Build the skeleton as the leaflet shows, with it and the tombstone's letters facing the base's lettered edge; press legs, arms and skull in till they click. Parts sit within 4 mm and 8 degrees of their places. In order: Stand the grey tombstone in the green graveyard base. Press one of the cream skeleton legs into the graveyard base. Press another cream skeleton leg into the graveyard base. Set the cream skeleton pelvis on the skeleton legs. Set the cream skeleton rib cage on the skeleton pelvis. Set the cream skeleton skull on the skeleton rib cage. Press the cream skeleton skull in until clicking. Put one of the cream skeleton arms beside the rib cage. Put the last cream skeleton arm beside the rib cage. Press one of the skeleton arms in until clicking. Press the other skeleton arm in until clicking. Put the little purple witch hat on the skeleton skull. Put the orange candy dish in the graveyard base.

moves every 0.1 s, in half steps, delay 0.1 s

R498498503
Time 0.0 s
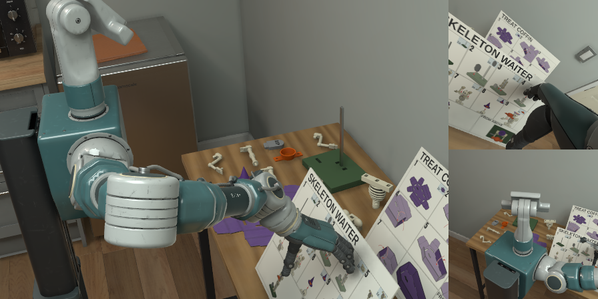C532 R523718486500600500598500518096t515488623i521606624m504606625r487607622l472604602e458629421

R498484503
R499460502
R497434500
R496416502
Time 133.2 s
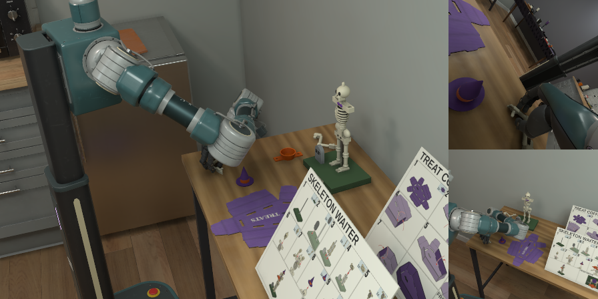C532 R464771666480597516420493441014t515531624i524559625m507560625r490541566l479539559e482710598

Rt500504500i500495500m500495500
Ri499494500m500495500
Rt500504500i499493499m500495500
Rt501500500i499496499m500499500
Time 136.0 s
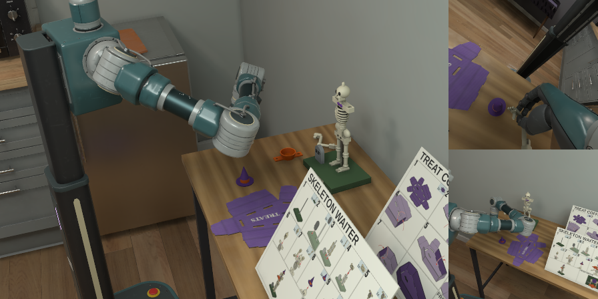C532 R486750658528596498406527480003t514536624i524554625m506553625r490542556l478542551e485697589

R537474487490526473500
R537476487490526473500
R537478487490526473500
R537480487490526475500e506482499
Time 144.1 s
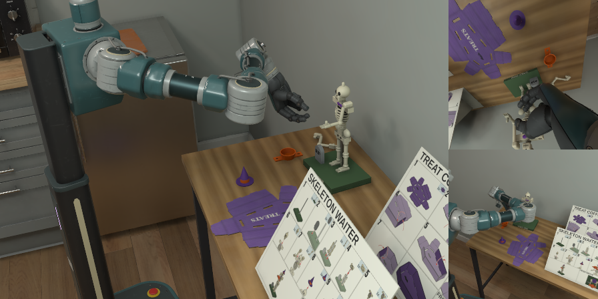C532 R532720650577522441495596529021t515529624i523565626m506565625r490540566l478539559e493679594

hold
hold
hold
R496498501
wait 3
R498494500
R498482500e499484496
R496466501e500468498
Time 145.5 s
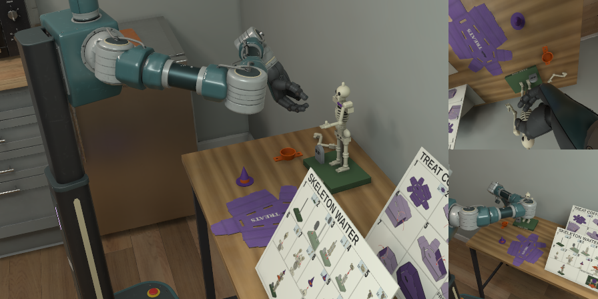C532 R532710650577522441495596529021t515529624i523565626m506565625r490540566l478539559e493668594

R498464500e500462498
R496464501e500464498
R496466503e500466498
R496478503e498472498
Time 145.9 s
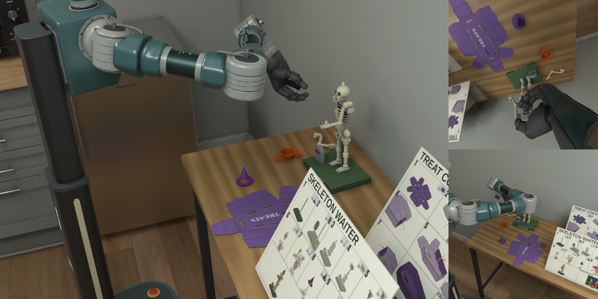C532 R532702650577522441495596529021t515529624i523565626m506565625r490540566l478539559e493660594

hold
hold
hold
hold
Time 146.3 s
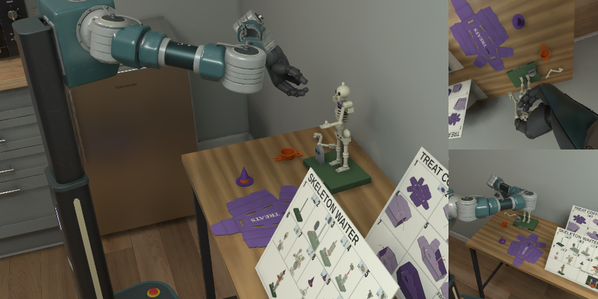C532 R532700650577522441495596529021t515529624i523565626m506565625r490540566l478539559e493659594

hold
R496498501 B500503499
B501510496
B501521493
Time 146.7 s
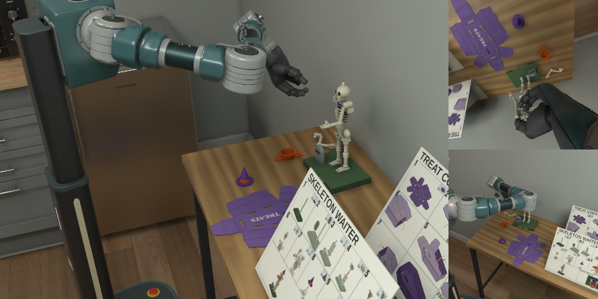C532 R532700650577523440495595529021t515529624i523565626m506565625r490540566l478539559e492659595

B502531489
B503541486
B504549483
B504556481
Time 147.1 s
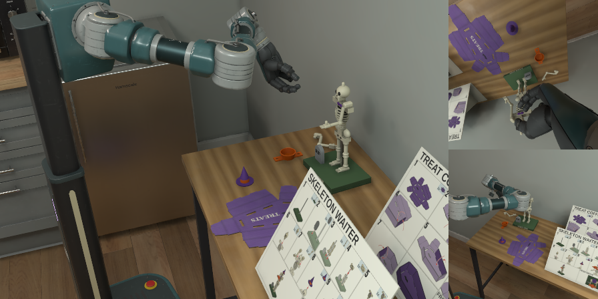C532 R525700660575522437496596529021t515529624i523565626m506565625r490540566l478539559e483659606

B504561479
B505565477
B505568476
B505569475
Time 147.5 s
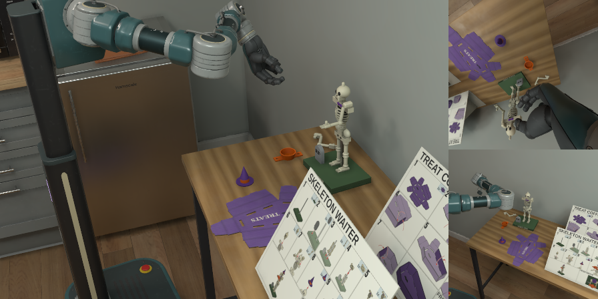C532 R514700675570522432498596529021t515529624i523565626m506565625r490540566l478539559e469659624

B505568476
B505565477
B505561479
B504556480
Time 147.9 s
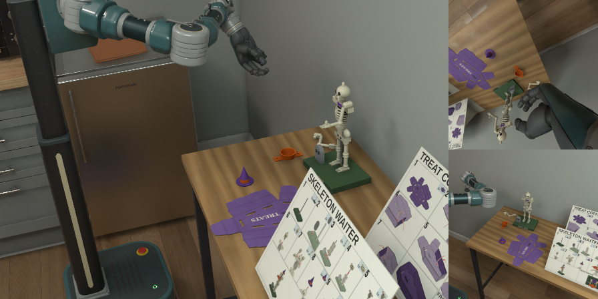C532 R504700692565522428500596529021t515529624i523565626m506565625r490540566l478539559e455659644

B504550482
B503542485
B502532489
B501522492
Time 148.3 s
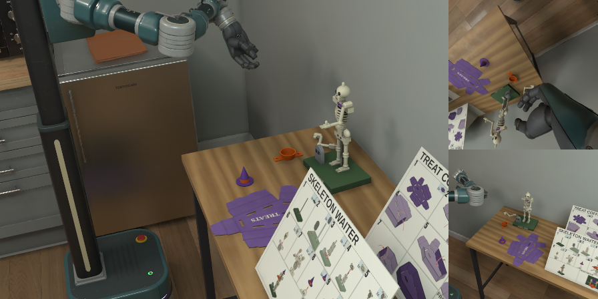C532 R499700704562522425501596529021t515529624i523565626m506565625r490540566l478539559e447659657

B501512495
B502505497
B506502497
B514505493
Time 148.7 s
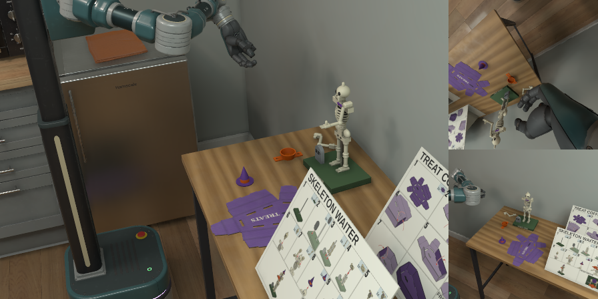C532 R498700705561522424502596530021t515529624i523565626m506565625r490540566l478539559e447659660

B523509487
B530512483
B536514480
B542516477
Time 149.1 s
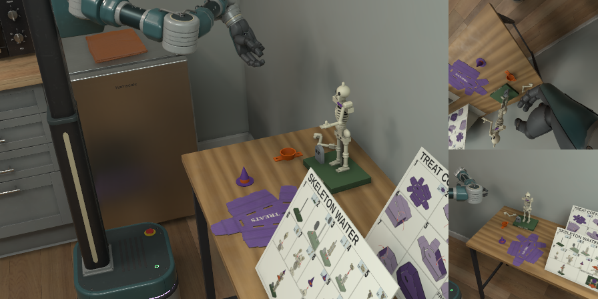C532 R507700706558522421503596529021t515529624i523565626m506565625r490540566l478539559e454659663

B547517474
B549518472
B551519471
B551519471
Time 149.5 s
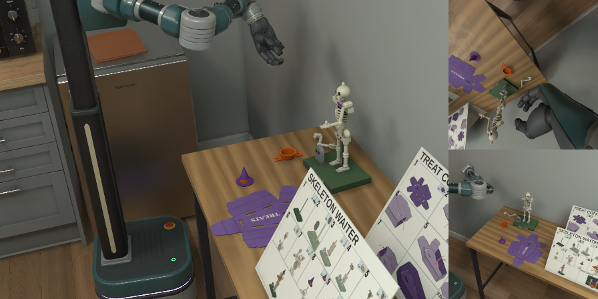C532 R522700705551522417505596529021t515529624i523565626m506565625r490540566l478539559e465659667

B551518472
B549517473
B545516474
B540515476
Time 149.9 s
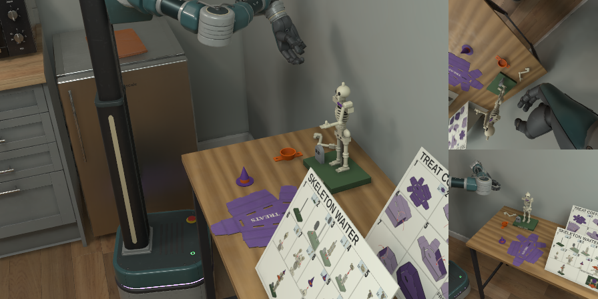C532 R538700704544522413508596528021t515529624i523565626m506565625r490540566l478539559e477659670

B535513480
B529511484
B522508488
B514505492
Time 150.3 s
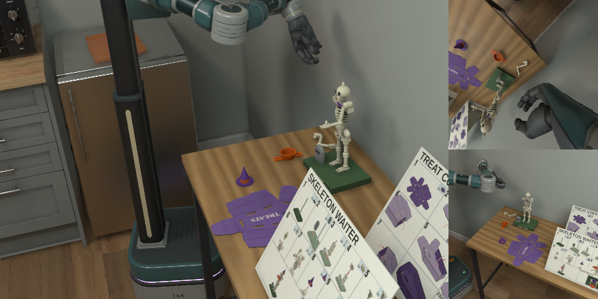C532 R547700702539522411509596528021t515529624i523565626m506565625r490540566l478539559e485659672

hold
hold
hold
hold
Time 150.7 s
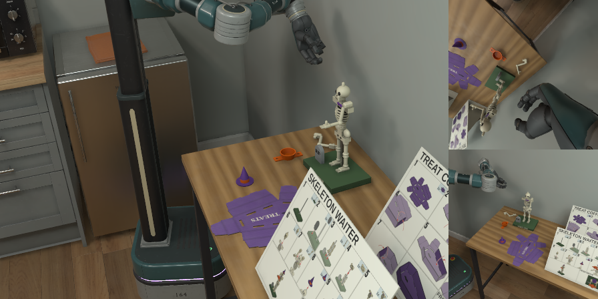C532 R547700702539522411509596528021t515529624i523565626m506565625r490540566l478539559e486659672

hold
hold
hold
hold
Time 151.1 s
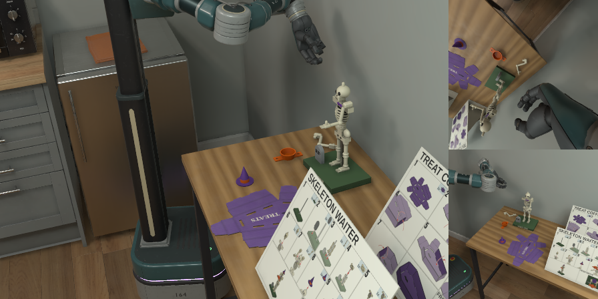C532 R548700702539522411509596528021t515529624i523565626m506565625r490540566l478539559e486659672

hold
Ri500502500
Rt500492502i500511502m500493495
Rt500478503i497525502m499482479
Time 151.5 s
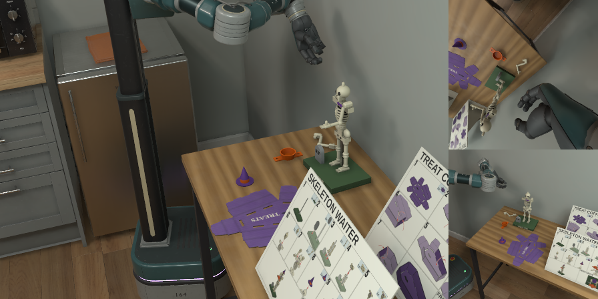C532 R547700702539522411509596528023t515527624i524568626m506563624r490540566l478539559e486659672

Rt500466500i496534499m500480463
Rt500468497i493529496m501488459
Rt500479496i494517496m501499473
Rm501500487
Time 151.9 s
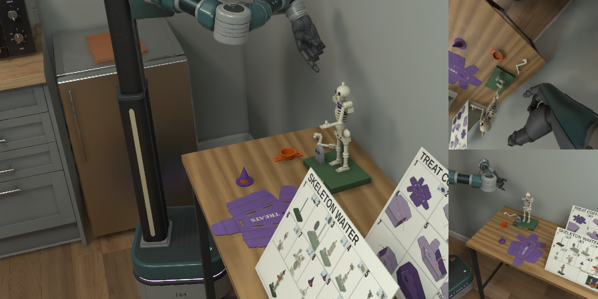C532 R547700702539522411509596528068t515491624i517604624m506544579r490540566l478539559e486659672

Rm500499495
hold
R500502503500504497500t500510501i499495501
R501510504504510492500t500515502i499490502
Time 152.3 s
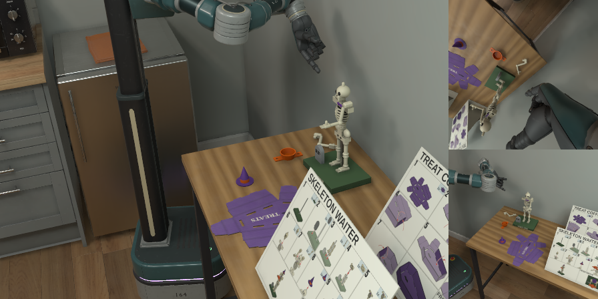C532 R548700702538522410510595528069t515490623i515605624m506543574r490540566l478539559e486659672

R502520506508516487500t500515501i500489501
R503528508510522483500t500512500i500487500
R503530508510528480500t500511500i500488500
R503532508512528479500t500507500i500488500
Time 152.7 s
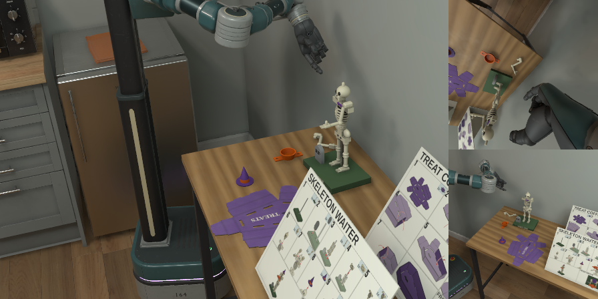C532 R548706703526525407526591531043t515508624i515588625m506543574r490540566l478539559e487663674

R503532508513528478500t500507500i500494500
R503532508512528479500i500495500
R503532508512528479500i500496500
R506530508512528479500t500498500i500499500
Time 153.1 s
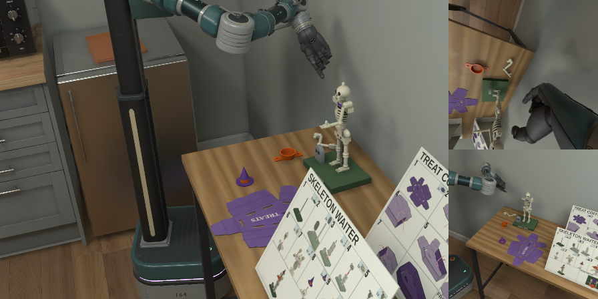C532 R549713704511530405546583532033t515514624i515580625m506543574r490540566l478539559e488668677

R505532506512528479500t500503500i500495500m500500499
R502532506512528479500t500501500i500498500m500501500
R502532506513528478500t500503500i500497500
R504530505513528478500t500501500i500501500
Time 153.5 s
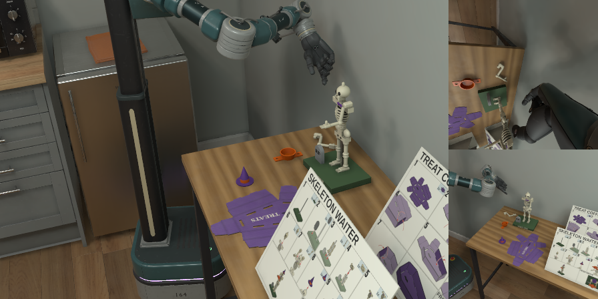C532 R549721705496538408565571527030t515515625i515577625m506544574r490540566l478539559e487673679

R505530506512528479500
R503530508512528479500
R502532506512528479500
R502532503512528479500m500499500
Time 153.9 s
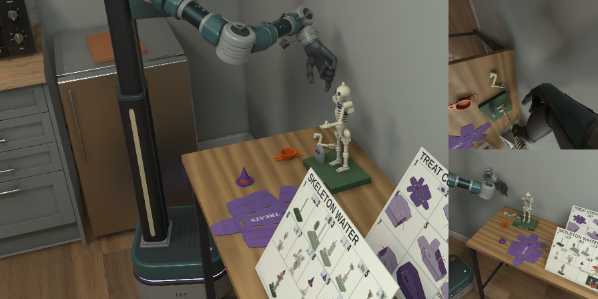C532 R550728706483548414580558517030t515516625i515578625m506544574r490540566l478539559e487678681

R502530503512528479500
R502530506512526479500e498514507
R502532506512526479500
R501530504512528479500
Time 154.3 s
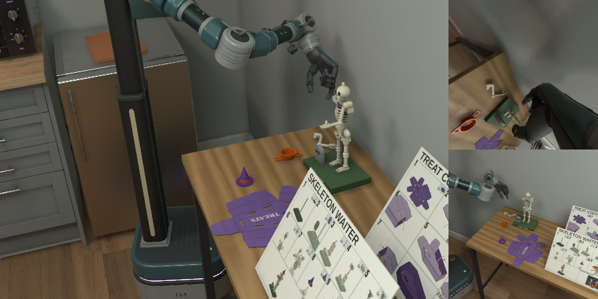C532 R551736707475559423590544504030t515516625i515578625m506543574r490540566l478539559e486682683

R501530504512528479500
R502530503512528479500
R501532504512528479500
R501532504512528479500
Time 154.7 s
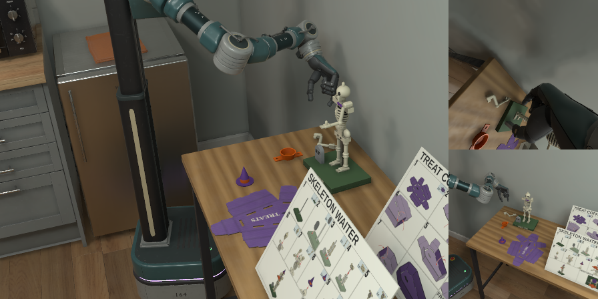C532 R551743708469569435595530487030t515516625i515578625m506543574r490540566l478539559e484687685

R501532504512528479500
R502530503510528477500
R501530504512528479500
R500532503512528479500
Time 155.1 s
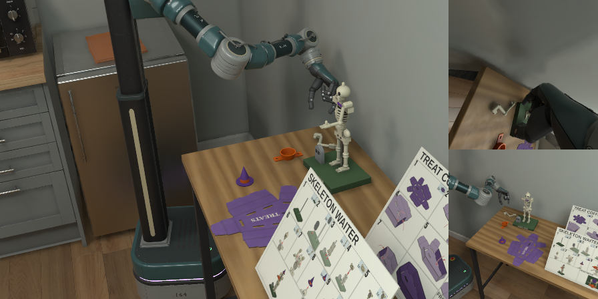C532 R552750709469579448594517469030t515516625i515578625m506543574r490540566l478539559e482692687

R500530503512528479500
R498530504512528479500
R498530504510524480500
R498530501508520484500
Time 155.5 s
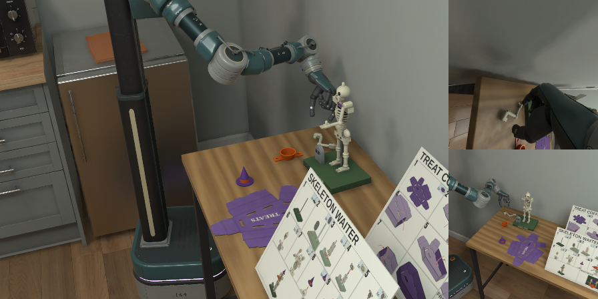C532 R552758710472588461587506452030t515516625i515578625m506543574r490540566l478539559e479696689

R496526498506514491500
R494522495504506495500
R494518495500502497500e496500495
R494514495
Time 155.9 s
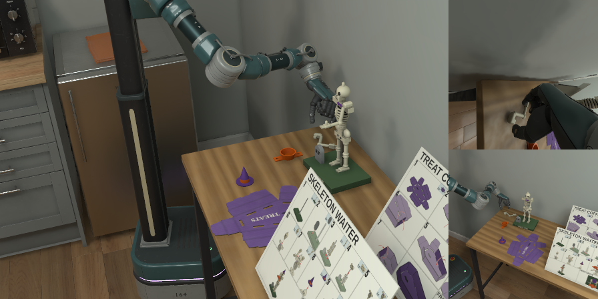C532 R551763709474590466584504446030t515516625i515578625m506543574r490540566l478539559e478698689

R496508498
hold
hold
hold
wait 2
